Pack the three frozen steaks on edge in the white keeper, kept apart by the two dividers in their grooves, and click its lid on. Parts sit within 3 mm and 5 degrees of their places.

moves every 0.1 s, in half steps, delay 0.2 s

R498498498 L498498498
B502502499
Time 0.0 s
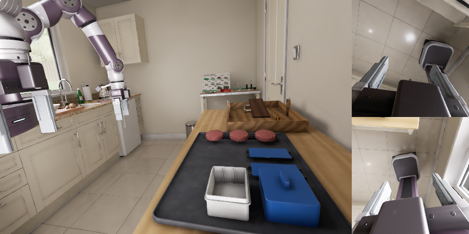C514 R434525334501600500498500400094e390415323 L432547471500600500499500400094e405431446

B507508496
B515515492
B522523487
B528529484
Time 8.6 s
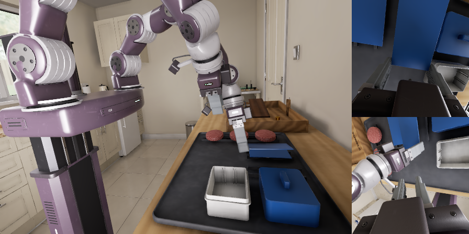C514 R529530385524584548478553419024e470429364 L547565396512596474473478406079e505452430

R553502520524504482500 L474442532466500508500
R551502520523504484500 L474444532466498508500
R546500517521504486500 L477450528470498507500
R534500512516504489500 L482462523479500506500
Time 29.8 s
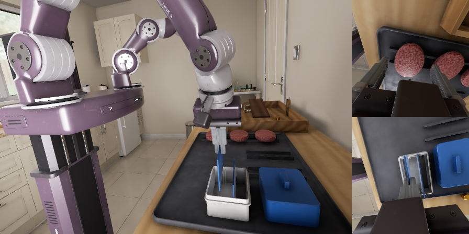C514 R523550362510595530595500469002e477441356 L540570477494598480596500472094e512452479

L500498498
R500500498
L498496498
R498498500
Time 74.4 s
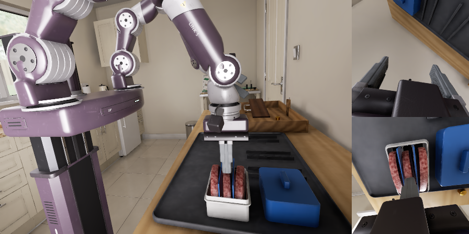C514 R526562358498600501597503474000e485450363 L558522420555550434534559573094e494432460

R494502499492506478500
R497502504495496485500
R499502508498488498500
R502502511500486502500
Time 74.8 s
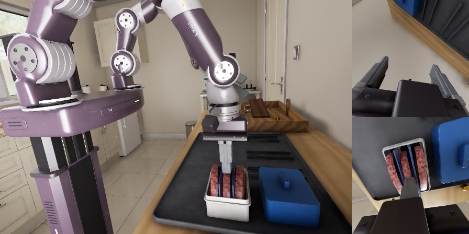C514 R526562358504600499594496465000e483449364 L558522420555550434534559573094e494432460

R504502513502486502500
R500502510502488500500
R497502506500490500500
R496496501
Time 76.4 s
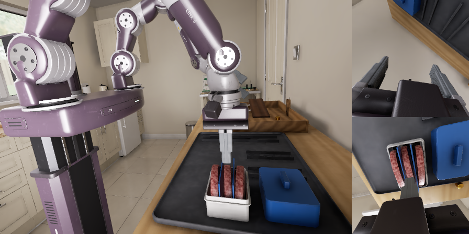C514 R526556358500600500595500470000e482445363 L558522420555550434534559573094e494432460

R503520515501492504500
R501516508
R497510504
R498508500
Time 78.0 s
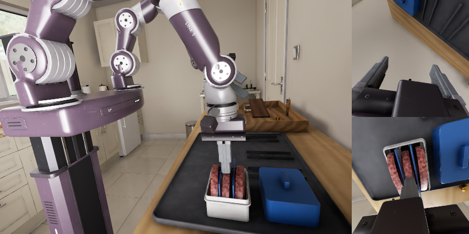C514 R525562358504600499594496467000e483449363 L558522420555550434534559573094e494432460

R494504499500490502500
R496502499501494504500
R498502502502496509500
R501502506
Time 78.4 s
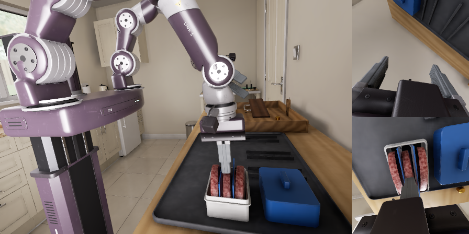C514 R525562358505600499596495474000e483449363 L558522420555550434534559573094e494432460

R502502511500498502500
R500502512
R500504512500498500500
R501504508500496500500
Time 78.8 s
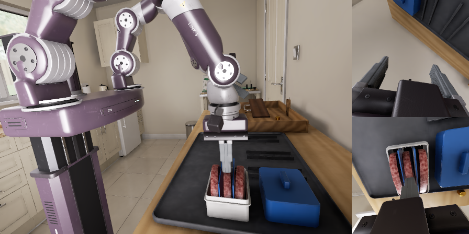C514 R526562360501600500597499476000e484450364 L558522420555550434534559573094e494432460

R499502504
R498496500
R496486497
R494470489500508500500
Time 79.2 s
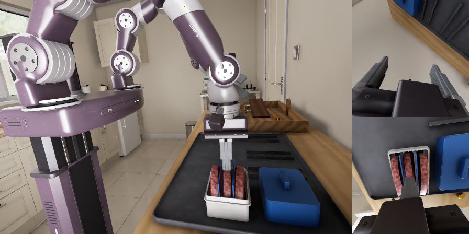C514 R526562362501600500597499477000e485450365 L558522420555550434534559573094e494432460

R491460480500516500500
R493472482500512500500
R497490493
hold
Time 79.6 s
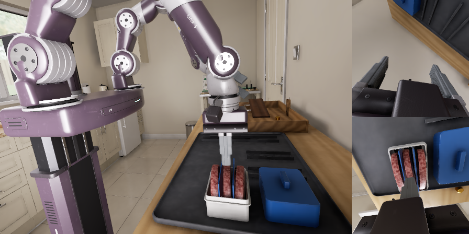C514 R526557359501600500596499472000e482446364 L558522420555550434534559573094e494432460

hold
hold
hold
R513498498500500500534
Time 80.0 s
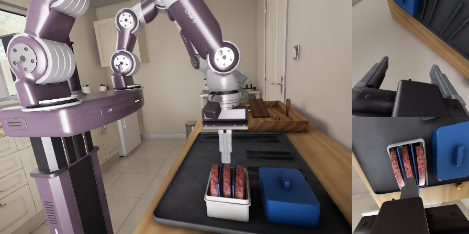C514 R526556358501600500595499470000e482445363 L558522420555550434534559573094e494432460

R529496497502500498500
R550496495507500497500
R567496492507500497500
R577494492507500497500
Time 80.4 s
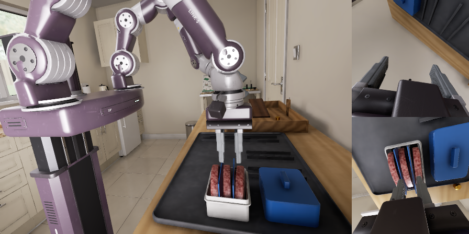C514 R529556358501600501595499470034e483446363 L558522420555550434534559573094e494432460

R579494492509500498500
R579496492509500496500
R574498493507500495500
R554506496505500497500
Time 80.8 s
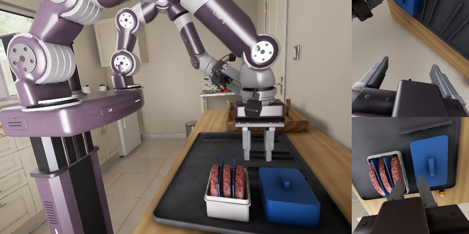C514 R545555356502600507595500470034e490455360 L558522420555550434534559573094e494432460

R531514498505502497500
R513510498
R502502498500500498500
R498498500
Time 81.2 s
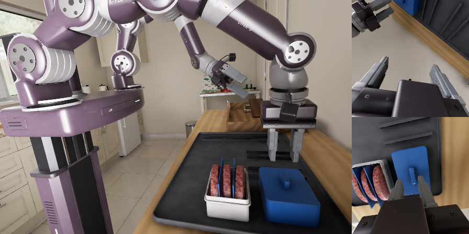C514 R558556355503599511595500470034e496465358 L558522420555550434534559573094e494432460

hold
R498500500
R498512500
R498526502
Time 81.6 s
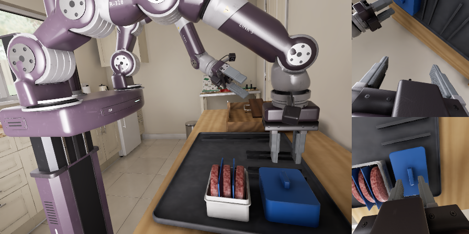C514 R558557355504599511595500470034e496466358 L558522420555550434534559573094e494432460

R498538502
R498542500
R496540499
R498532500
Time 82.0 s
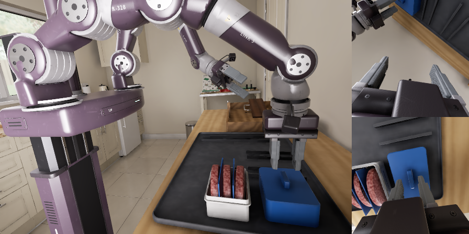C514 R558562355504599511595500470034e497470358 L558522420555550434534559573094e494432460

R498520500
R496512501
hold
R498500500
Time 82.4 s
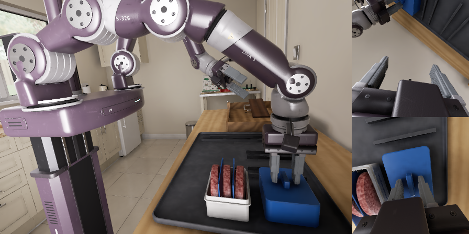C514 R558570355504599511595500470034e498476358 L558522420555550434534559573094e494432460

hold
R498498500500500498466
hold
hold
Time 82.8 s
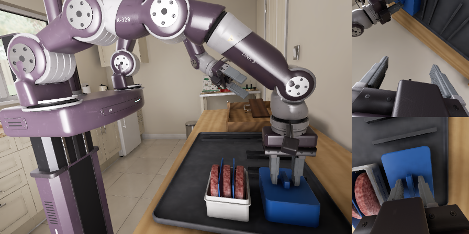C514 R558570355504599511595499470034e498476358 L558522420555550434534559573094e494432460

hold
R496490499
R496478499
R496458501
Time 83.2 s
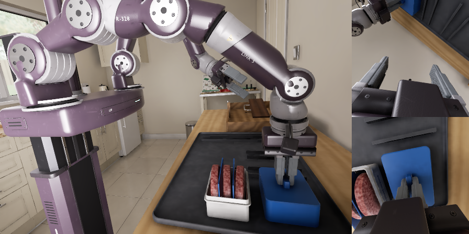C514 R558570355505599512595499470011e498476358 L558522420555550434534559573094e494432460

R491436502
R487418502
R483410503
R469418504500500502500
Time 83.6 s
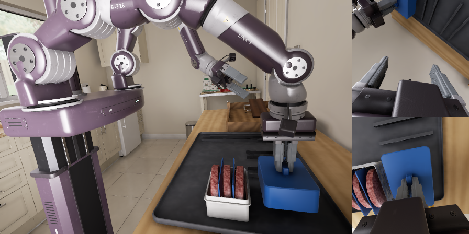C514 R557560355505599511595498470011e496469358 L558522420555550434534559573094e494432460

R450434509
R431456512
R416480515
R410496516
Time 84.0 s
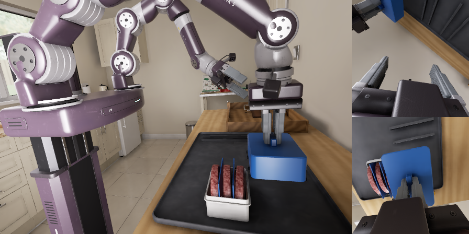C514 R549544357505599511595498470011e489452359 L558522420555550434534559573094e494432460

R410502516
R424508513
R452520507
R477520502
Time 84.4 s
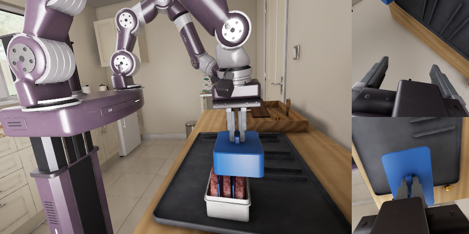C514 R531544360505599511595498470011e479440361 L558522420555550434534559573094e494432460

R492510501
hold
hold
hold
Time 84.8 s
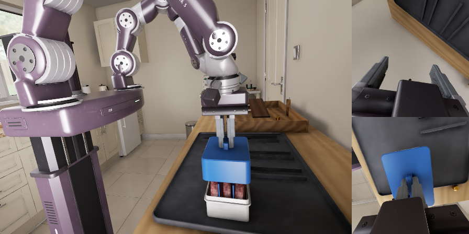C514 R527547361504599511595499470011e477440362 L559522420555550434534559573094e494432460

hold
R498506500
R498516500502498500500
R498526500
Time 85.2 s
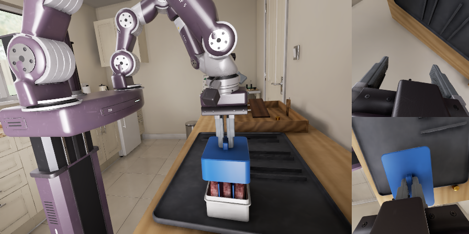C514 R526547361505599511595499470011e477440362 L558522420555550434534559573094e494432460

R498534500
R498532500
R498524500
R496516501
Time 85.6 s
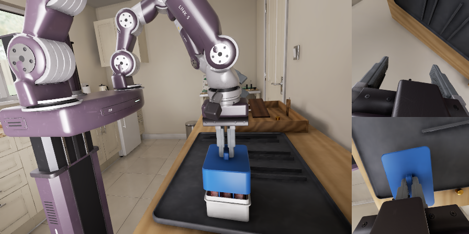C514 R527554361504599512596500471011e480444361 L558522420555550434534559573094e494432460

R498510502
R498508500
R498510500
R498512500
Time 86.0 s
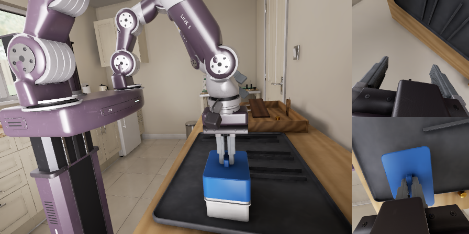C514 R527558361504599512596500471011e482447361 L558522420555550434534559573094e494432460

R498512502
R498516502
R498524502500500500500
R498528502
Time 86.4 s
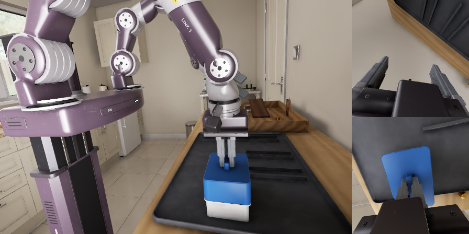C514 R527559361504599512596499471011e482448361 L558522420555550434534559573094e494432460

R498534502
hold
R502502498
hold
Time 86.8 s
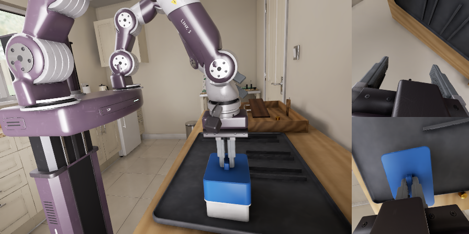C514 R527560361505599511596499471011e483449361 L557522420556550434534559573094e494432459

hold
R502502498
hold
R502500498
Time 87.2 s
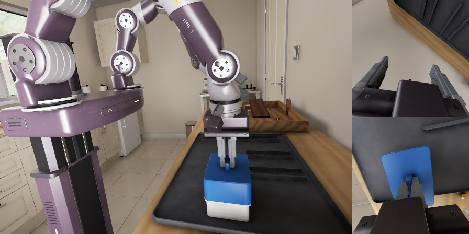C514 R527560361504599512596500471011e483448361 L558522420555550434534559573094e494432460

R500498500
R498498500
hold
R496498499500500498500
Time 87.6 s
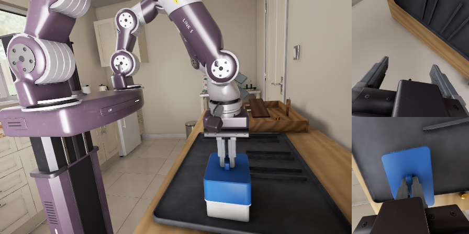C514 R527560361504599512596500471011e483448361 L558522420555550434534559573094e494432460

R496498499500502498529
hold
hold
hold
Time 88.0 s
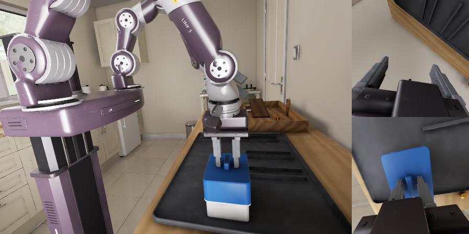C514 R527560361505599511595499470040e482448361 L558522420555550434534559573094e494432460

R498494500
R498482500
R498466500
R498448502
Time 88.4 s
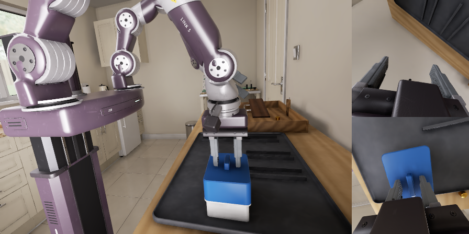C514 R527559361505599512595499470040e482447361 L558522420555550434534559573094e494432460

R496434501500498500540
R498426500500498500540
R498432500500500500540
R498448498500500500524
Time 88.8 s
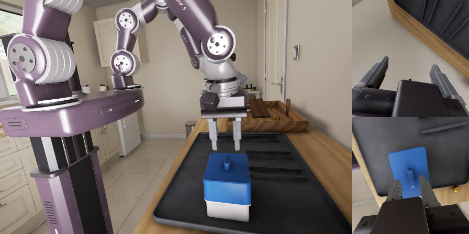C514 R526547361505599511596498471054e477440362 L558522420555550434534559573094e494432460

R498468500
R498484500
hold
hold
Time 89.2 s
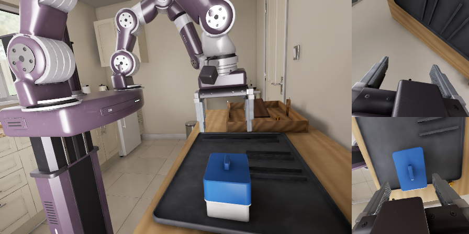C514 R526537361506599511596498471093e472434362 L558522420555550434534559573094e494432460

hold
hold
hold
hold
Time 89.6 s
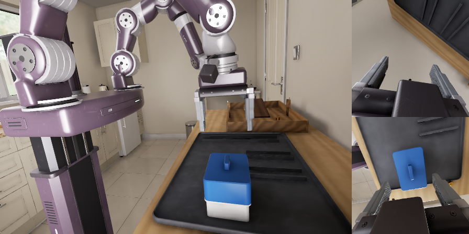C514 R526537361505599511596498470093e472434362 L558522420555550434534559573094e494432460

hold
hold
hold
hold
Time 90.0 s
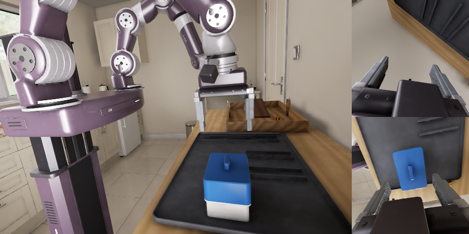C514 R526537361505599511596498470093e472434362 L558522420555550434534559573094e494432460

hold
hold
hold
hold
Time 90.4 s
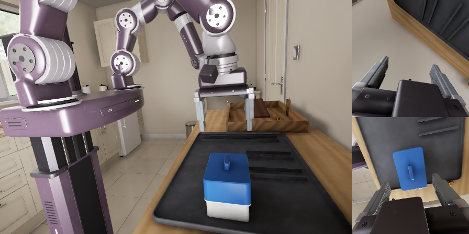C514 R526537361505599511596498470093e472434362 L558522420555550434534559573094e494432460

hold
hold
hold
hold
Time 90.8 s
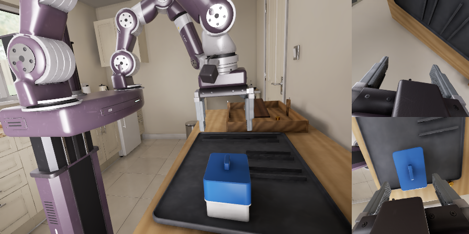C514 R526537361505599511596498470093e472434362 L558522420555550434534559573094e494432460

done
